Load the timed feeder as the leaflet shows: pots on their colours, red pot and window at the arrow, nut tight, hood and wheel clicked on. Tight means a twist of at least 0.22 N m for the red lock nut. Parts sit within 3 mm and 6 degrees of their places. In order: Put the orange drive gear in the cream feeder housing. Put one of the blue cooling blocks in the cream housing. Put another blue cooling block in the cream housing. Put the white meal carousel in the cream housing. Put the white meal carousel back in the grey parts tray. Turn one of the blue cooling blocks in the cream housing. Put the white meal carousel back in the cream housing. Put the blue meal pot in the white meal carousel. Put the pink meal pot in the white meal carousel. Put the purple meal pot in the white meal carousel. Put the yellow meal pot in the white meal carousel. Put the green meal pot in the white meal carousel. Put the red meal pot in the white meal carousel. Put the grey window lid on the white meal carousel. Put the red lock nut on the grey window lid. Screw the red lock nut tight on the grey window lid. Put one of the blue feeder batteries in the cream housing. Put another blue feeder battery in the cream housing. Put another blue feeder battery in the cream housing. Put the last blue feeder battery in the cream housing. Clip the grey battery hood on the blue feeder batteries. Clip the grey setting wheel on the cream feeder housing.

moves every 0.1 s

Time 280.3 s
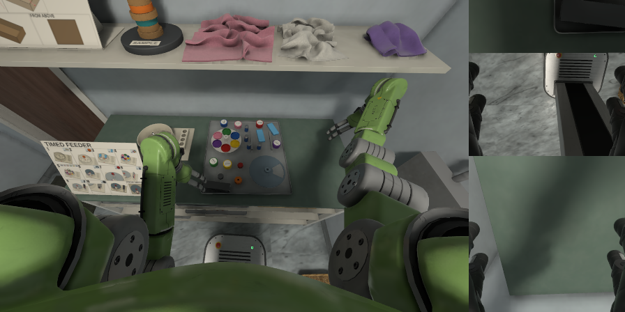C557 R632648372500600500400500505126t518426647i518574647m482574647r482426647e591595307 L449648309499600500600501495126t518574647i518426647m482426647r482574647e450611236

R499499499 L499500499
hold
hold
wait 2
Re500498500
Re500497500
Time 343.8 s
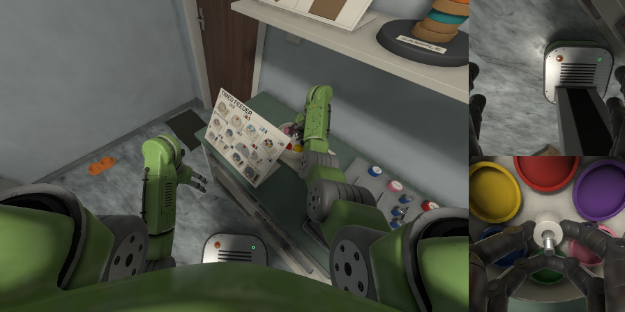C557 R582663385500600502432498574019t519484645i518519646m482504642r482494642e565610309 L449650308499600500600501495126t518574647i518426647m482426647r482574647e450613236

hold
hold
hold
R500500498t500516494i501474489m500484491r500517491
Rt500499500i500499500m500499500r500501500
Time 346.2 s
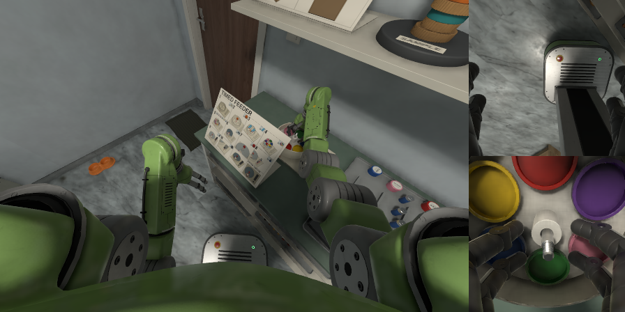C557 R583665386500600502432498574042t519472647i518530647m482529647r482471647e565610309 L449650309499600500600501495126t518574647i518426647m482426647r482574647e450613236

Rt500512500i500488500m500487500r500513500
R500498500t500512500i500488500m500487500r500513500
Rt500511500i500488500m500488500r500512500
Rt500499500i500499500m500494500r500506500
Rt500505498i500496498m500498499r500502499
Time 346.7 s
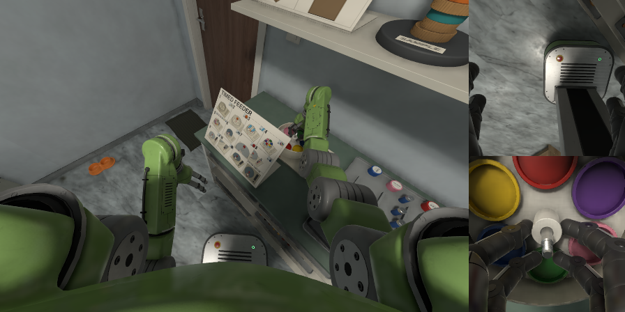C557 R583665386500600502432498574025t519480648i518521648m482513647r482487647e565609310 L449650309499600500600501495126t518574647i518426647m482426647r482574647e450613236

R500500500t500517493i500479491m500484492r500516492
R500500499t500528487i500464482m500469482r500531482
Rt499536480i500455471m500463473r500538473
Rt499535480i500455471m500467476r500533476
R500499500
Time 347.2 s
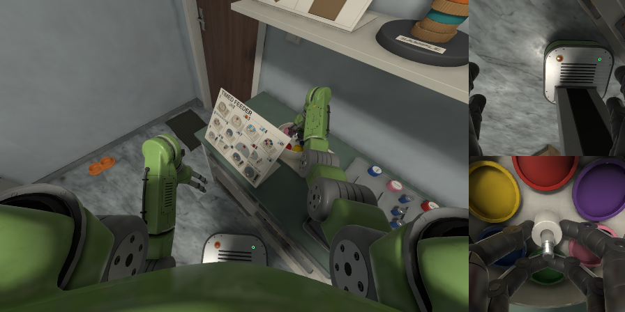C557 R583665386500600502432498574020t519483647i518518646m482505643r482496643e565609310 L449650309499600500600501495126t518574647i518426647m482426647r482574647e450613236

Ri500456472m500468477r500532477
R500498500
R500492500
R500483500
R500471500i500455471r500532476
R500462500
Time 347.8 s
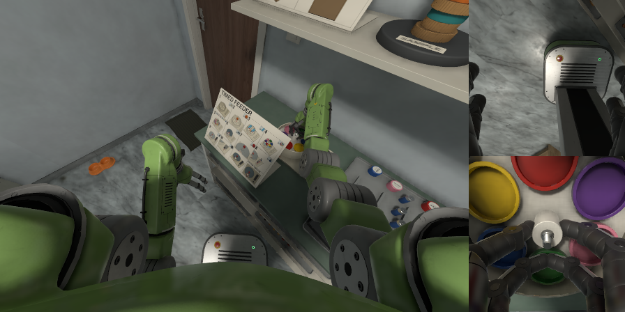C557 R582660386500600502432498574020t518483647i518518646m482505643r482495643e565609310 L449650309499600500600501495126t518574647i518426647m482426647r482574647e450613236

R500457500
R502458498
R511469489500501500500
R522481477500502500500
R532493465499504500500
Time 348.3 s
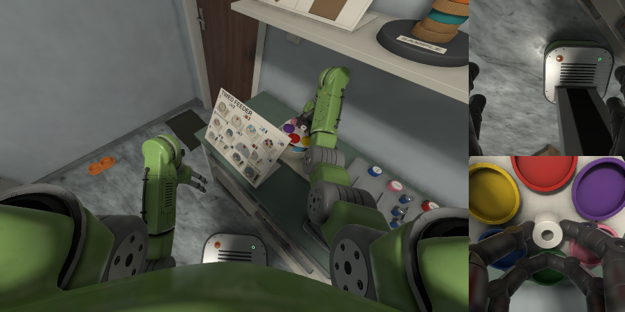C557 R587643382500600503433498574019t518483646i518519646m482505643r482496643e568606309 L449650308499600500600501495126t518574647i518426647m482426647r482574647e450613236

R538499459499505500500
R541505457499505500500
R541507457499505500500
R540509457499505500500
R540511457499506500500
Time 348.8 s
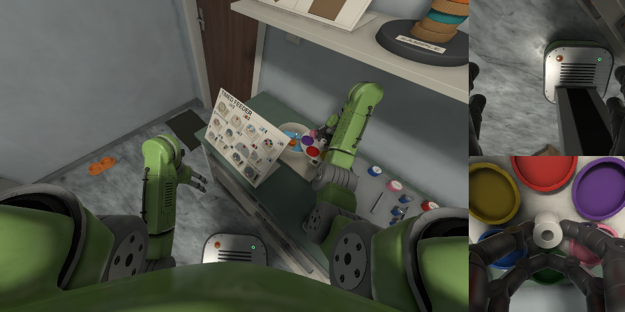C557 R607646361500600503440498580019t518483646i518519646m482505643r482496643e575613296 L449650309499600500600501495126t518574647i518426647m482426647r482574647e450613236

R540512457499507500500
R540512458500507500500
R540511458500507500500
R539511458499507500500
R539512458499507500500i499454470m500467476
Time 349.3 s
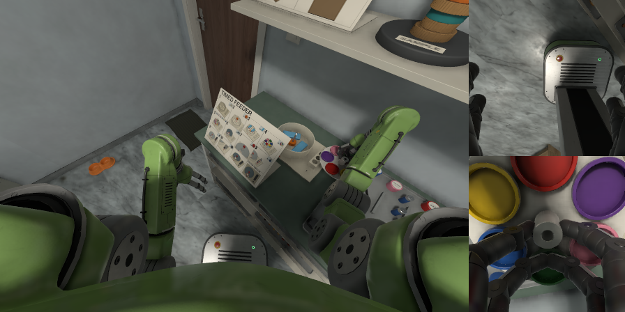C557 R628652340500600503450498587019t518483646i518519646m482505643r482496643e583619283 L449650309499600500600501495126t518574647i518426647m482426647r482574647e450613236

R539512459500507499500
R539511459500507499500
R538510459499507500500
R536510462499506500500
R531510466500505499500
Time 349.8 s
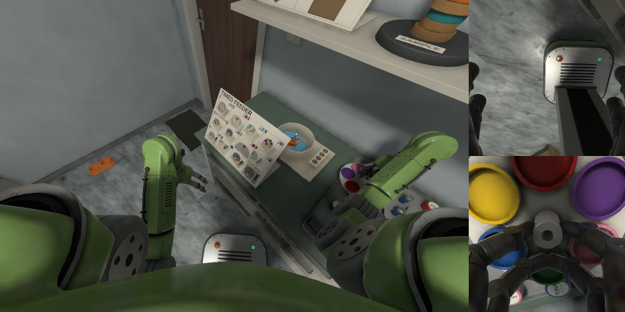C557 R649659320500600502461498592019t518483646i518518646m482505642r482495643e591622274 L449650309499600500600501495126t518574647i518426647m482426647r482574647e450613236

R524509474500504499500
R516509481500504499500
R508505490
R502501496
Ri499454470r500533476
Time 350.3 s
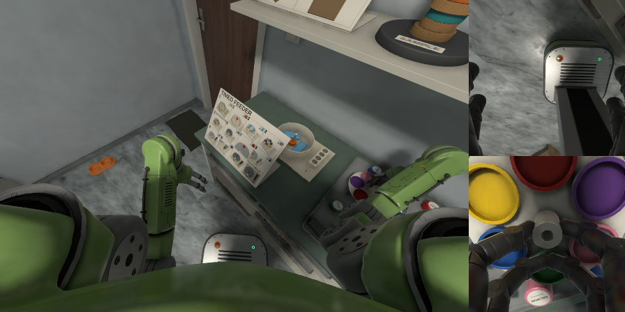C557 R656663312501600503466498594019t518483646i518518646m482505642r482495643e593623271 L449650309499600500600501495126t518574647i518426647m482426647r482574647e450613237

Ri499454470
Ri499454470
Ri499454470
Ri498454470
Ri498454470
Ri498454470
Ri498454470
Ri498454470
Rt501533481i498454470
R498502499i498454470
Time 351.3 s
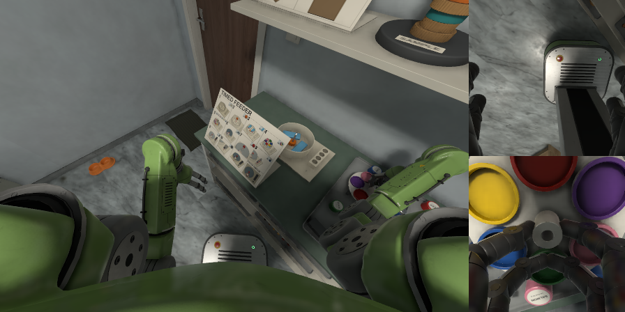C557 R657663312501600502466498594019t519483646i518518646m482505642r482495643e593623271 L449650309499600500600501495126t518574647i518426647m482426647r482574647e450613236

R497510499i498454470
R497514499499500500500t499533481i498454470
R498511499i498454470
R499506499i498454470
R499504499i498454470
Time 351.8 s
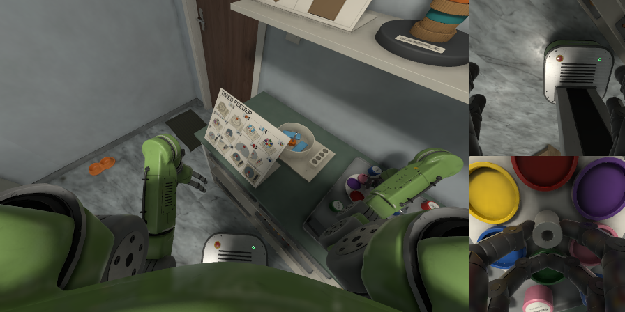C557 R656668312501600501466499594019t519483646i518518646m482505642r482495643e592625270 L449650309499600500600501495126t518574647i518426647m482426647r482574647e450613236

R499502499i498454470
Ri498454470
Ri498454470
Ri498454470
Ri498454470
Rt500497499i499494497m500508503r500492503
Rt500480500i500512501m500515505r500485505
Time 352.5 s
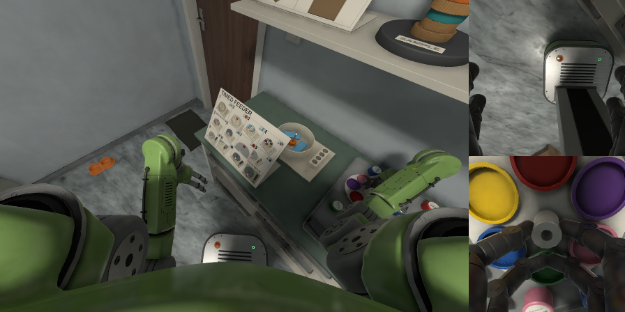C557 R656669312501600502466499594023t518480646i518518646m482507644r482493644e592625270 L449650309499600500600501495126t518574647i518426647m482426647r482574647e450613236

Rt500480500m500518506r500482506
Rt500478499i500515501m500518505r500482505
Rt500489499i500514500m500519503r500481503
R499499499t500498500i500511499m500519502r500481502
Rt500503501i500506500m500519501r500481501
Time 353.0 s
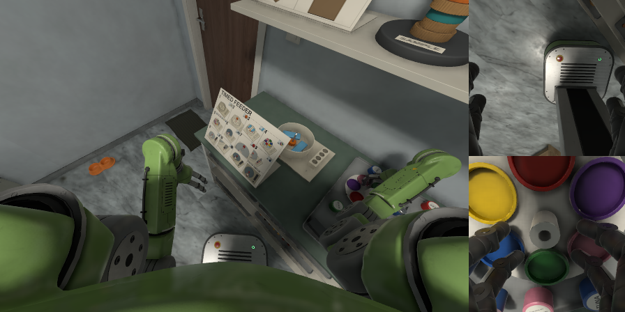C557 R656669312501600502466499594064t518458646i518538647m482537651r482463651e592625270 L449650309499600500600501495126t518574647i518426647m482426647r482574647e450613237

Rm500518499r500482499
Rt500502500m500516498r500485498
Rt500501500m500514497r500486497
Rm500512497r500487497
hold
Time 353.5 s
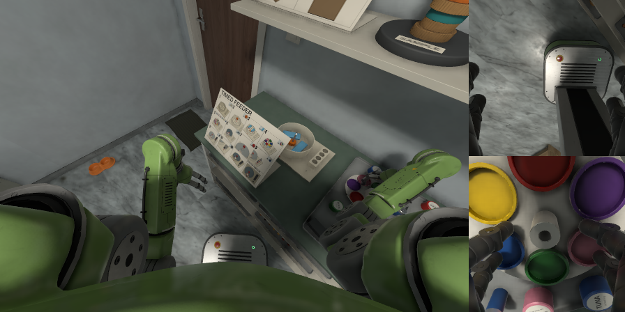C557 R656669312501600502466499594063t518461646i518539647m482559648r482441648e592625270 L449650309499600500600501495126t518574647i518426647m482426647r482574647e450613237

hold
R497490501500499500500r500498499
R494482505500498500500
R486477514500495500500
R477479522500492500500
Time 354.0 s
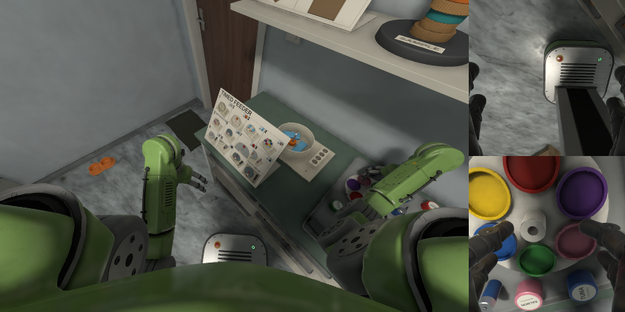C557 R652663316501600502461499592063t518461647i518539647m482562647r482438647e592624272 L449650309499600500600501495126t518574647i518426647m482426647r482574647e450613237

R469483531500488499500
R464488536500486500500
R462491539500486500500
R462492539500486500500
R461492539501485500500
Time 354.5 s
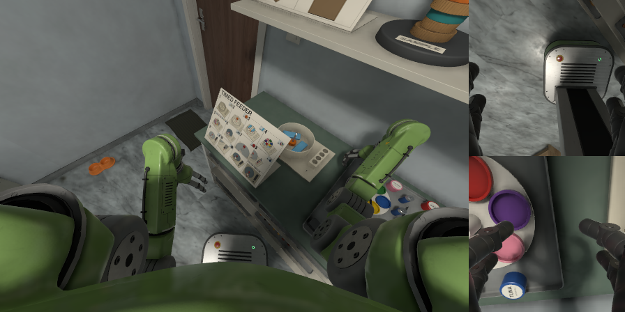C557 R634657335502600502440500580063t518461647i518539647m482562647r482438647e585622280 L449650309499600500600501495126t518574647i518426647m482426647r482574647e450613236

R461491539501485500500
R461491539501486500500
R461491539501486500500
R461491539501486500500
R461491539500486500500
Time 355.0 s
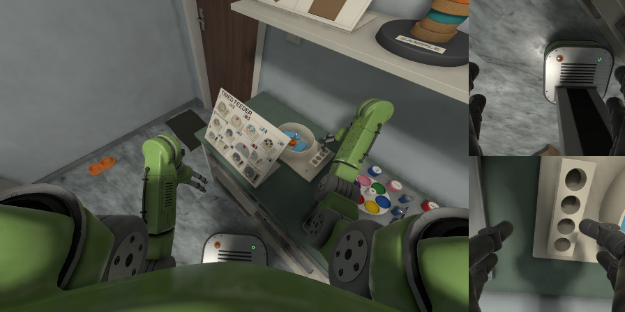C557 R614653355502600503421500562063t518461647i518539647m482562647r482438647e578618290 L449650309499600500600501495126t518574647i518426647m482426647r482574647e450613236

R462491539501486500500
R462491539501487500500
R461491539501487499500
R461491539501488499500
R461494539501488500500
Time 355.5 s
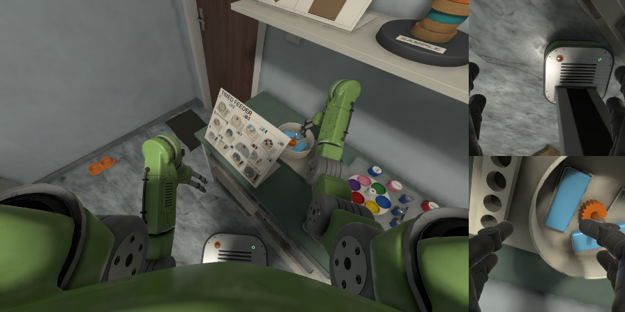C557 R595650376502600503409501542063t518461647i518539647m482562647r482438647e570611303 L449650309499600500600501495126t518574647i518426647m482426647r482574647e450613236

R463498538502489500500
R468508533502490500500
R474516526502492500500
R481520519501494500500
R487518513
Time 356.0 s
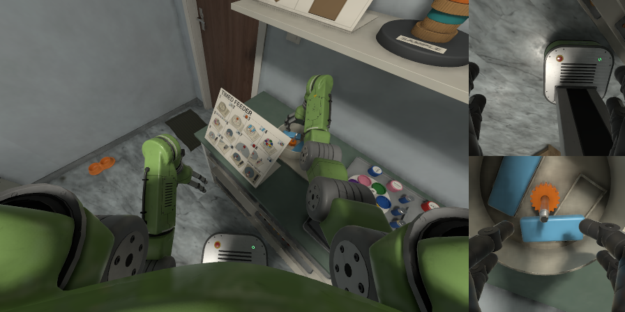C557 R581656391501600503404500528063t518461647i518539647m482562647r482438647e564603313 L449650309499600500600501495126t518574647i518426647m482426647r482574647e450613236

R493511506502499500500
hold
hold
hold
hold
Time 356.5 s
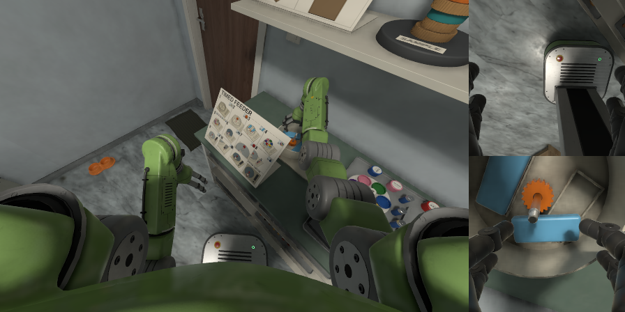C557 R579658392501600505404500528063t518461647i518539647m482562647r482438647e563603314 L449650309499600500600501495126t518574647i518426647m482426647r482574647e450613236

hold
R501500499
hold
R501499498
hold
hold
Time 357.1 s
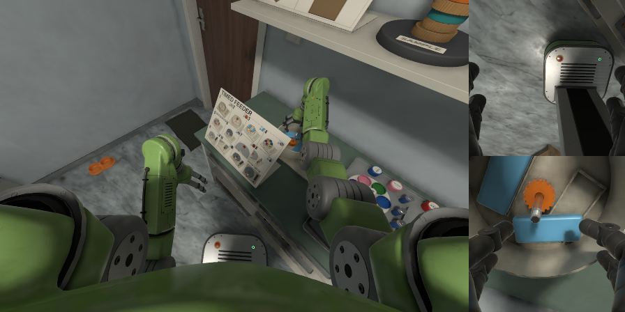C557 R580658392501600505404500528063t518461647i518539647m482562647r482438647e563603313 L449650309499600500600501495126t518574647i518426647m482426647r482574647e450613236

hold
R499504498500499500500
R498509498
R498512497499499500500
R499511498
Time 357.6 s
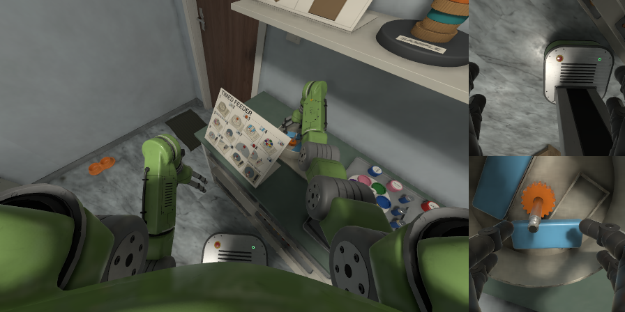C557 R579662391501600504404500526063t518461647i518539647m482562647r482438647e563604313 L449650309499600500600501495126t518574647i518426647m482426647r482574647e450613236

R500514499
R500517499
R500519498
R500518499
R499515499m500501500
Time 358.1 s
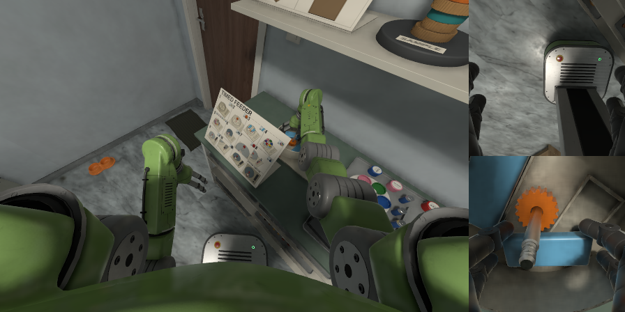C557 R580671391501600504404500526063t518461647i518539647m482562647r482438647e563604313 L449650309499600500600501495126t518574647i518426647m482426647r482574647e450613236

R499508499
R499503498
R500500499m500502499
R500499499
Rm500501499
hold
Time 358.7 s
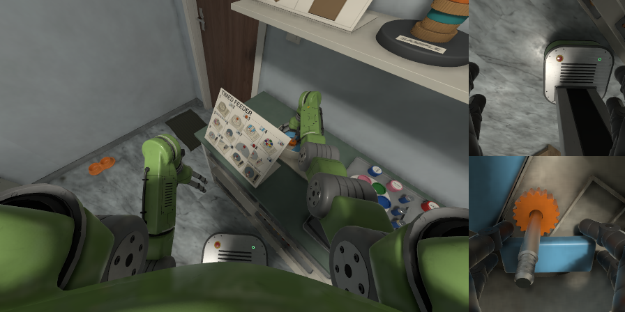C557 R579673391501600504404500526063t518461647i518539647m482562647r482438647e563605313 L449650309499600500600501495126t518574647i518426647m482426647r482574647e450613236

Rm500502500
hold
R498498499
Rm500502500
hold
Rm500503499
Rm500503498
Rm500498499r500510501
Rm500491501
Rm500487501r500509500
R500499499m500486501r500507499
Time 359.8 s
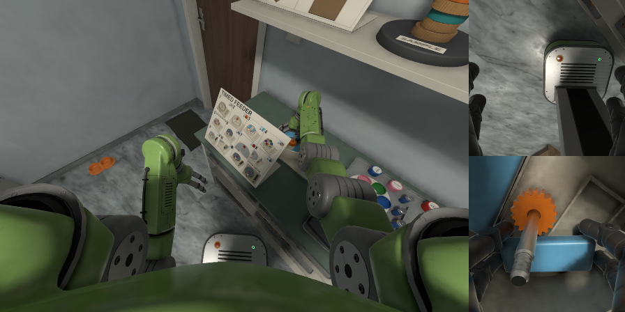C557 R579673391501600504404500526063t518461647i518539647m482556647r482444647e563605313 L449650309499600500600501495126t518574647i518426647m482426647r482574647e450613236

Rm500485501r500509500
Rm500484501
Rm500484501
hold
hold
Rm500486500r500512501
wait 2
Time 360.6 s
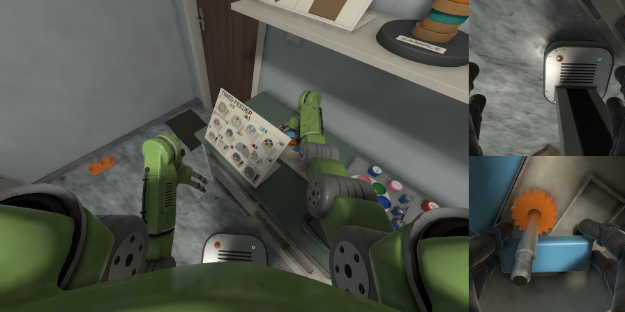C557 R579673391501600504404500526063t518461647i518539647m482553647r482442646e563604313 L449650309499600500600501495126t518574647i518426647m482426647r482574647e450613236

R500495498
R500492498
R499489499501499500500
R498488499500497500500
R498490499500493500500
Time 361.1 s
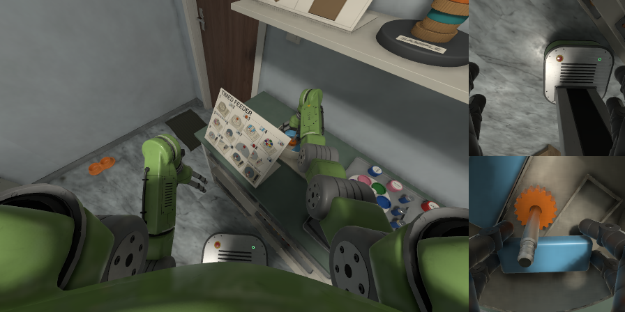C557 R579669391501600505403500525063t518461647i518539647m482553647r482442646e563605313 L449650309499600500600501495126t518574647i518426647m482426647r482574647e450613236

R497493498500488500500
R496497497500484500500
R496497498500482500500
R496499498500480500500
R495499497500480500500
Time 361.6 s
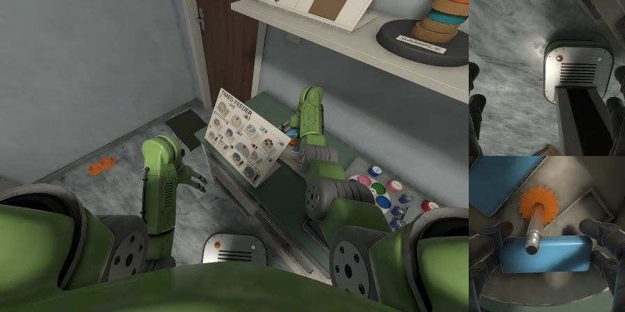C557 R577668391500600505400500497063t518461647i518539647m482553647r482442646e563606312 L449650309499600500600501495126t518574647i518426647m482426647r482574647e450613236

R495499496500480500500
R496498497500479500500
R496499497500479500500
R496499496500479500500
R496499495500480500500
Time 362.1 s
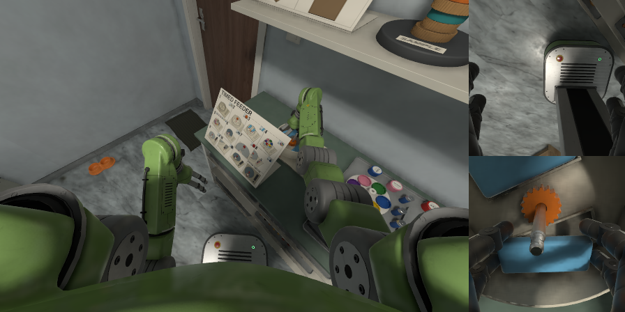C557 R575668390498600504408500460063t518461647i518539647m482553647r482442646e562607311 L449650309499600500600501495126t518574647i518426647m482426647r482574647e450613236

R496498496500481500500
R497499497500483499500
R497499497500486499500
R498499497500489500500
R499498498500492500500
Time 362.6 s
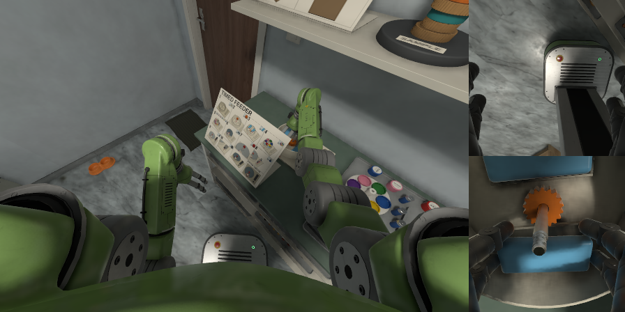C557 R574668389498600503423500436063t518461647i518539647m482553647r482442646e561608310 L449650309499600500600501495126t518574647i518426647m482426647r482574647e450613236

R499499498
hold
hold
hold
R499502499502499504500
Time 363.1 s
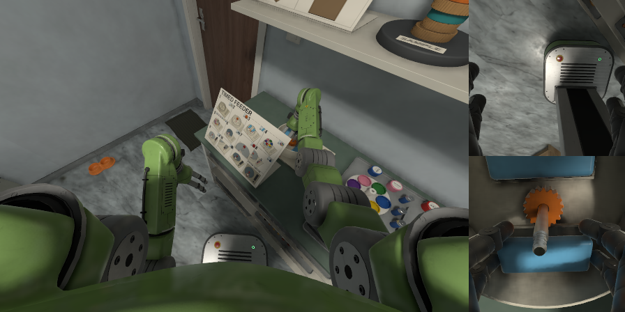C557 R574668388497600503425500434063t518461647i518539647m482553647r482442646e561608310 L449650309499600500600501495126t518574647i518426647m482426647r482574647e450613236

R499505500503499507500
R500507499503500507500
R500507499502500505500
R499507498
R500507499
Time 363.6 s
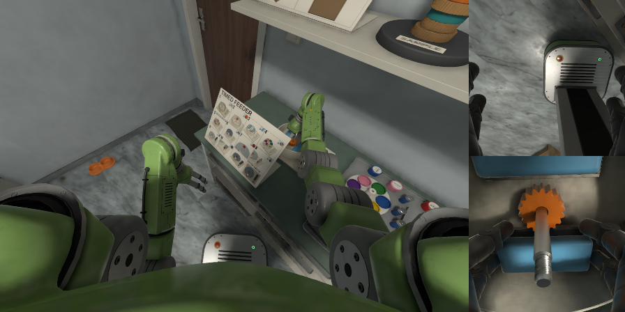C557 R573672389488599506426496433063t518461647i518539647m482553647r482442646e563609309 L449650309499600500600501495126t518574647i518426647m482426647r482574647e450613236

R501504499501500500500
R503501499
R502500499501500498500
R500501499500500495500
R498502500498500494500
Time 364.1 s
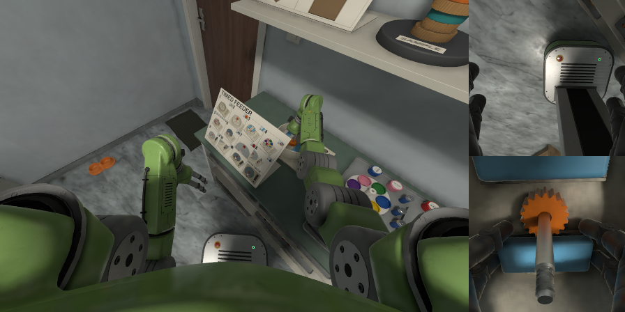C557 R574674389492599507426499433063t518461647i518539647m482553647r482442646e563610309 L449650309499600500600501495126t518574647i518426647m482426647r482574647e450613236

R497502500496500494500
hold
hold
hold
R499498499500500500500
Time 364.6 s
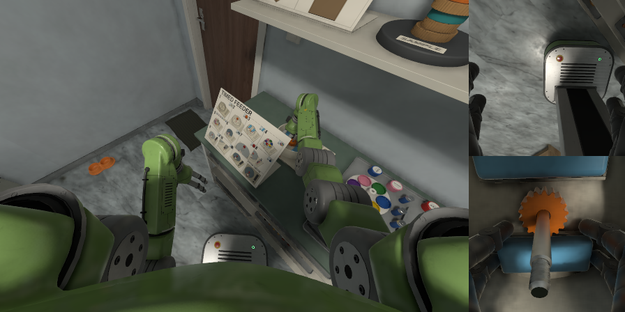C557 R573674389496600503426500433063t518461647i518539647m482553647r482442646e561608311 L449650309499600500600501495126t518574647i518426647m482426647r482574647e450613236

R499499499
hold
Rm500507500r500494500
Rm500509500
Rm500510499r500494500
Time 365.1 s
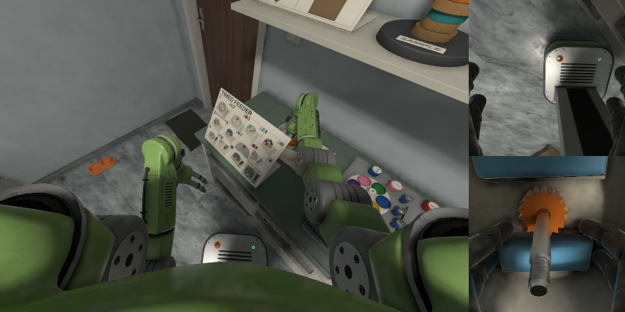C557 R573674389496600503426499433063t518461647i518539647m482560648r482437646e561608311 L449650309499600500600501495126t518574647i518426647m482426647r482574647e450613236

Rm500509499r500495500
Rr500497500
Rm500503500r500499500
hold
Rm500499500
Rm500499500
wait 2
R500489499
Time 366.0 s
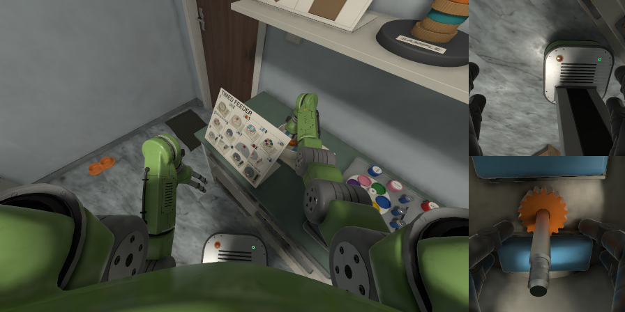C557 R573674389496600503426499433063t518461647i518539647m482566647r482434646e561608311 L449650309499600500600501495126t518574647i518426647m482426647r482574647e450613236

R500478498
R501465498
R504461494499498500500
R516465482499491499500
R528478468499484499500
